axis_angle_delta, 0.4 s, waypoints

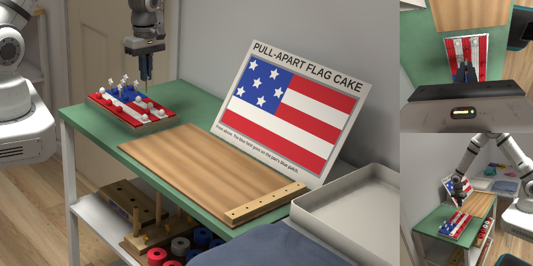R 503 184 153, 1 -6 -100, -98 -22 0, 6. Base. Camera -118 -1354 803, 42 79 -45, 89 -44 5

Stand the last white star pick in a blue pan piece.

position: 0.3 10.2 -1.8; rotation: -0.97 0.14 -0.18 0.3; gripper: 0.0
base: 0.0 0.0 0.0
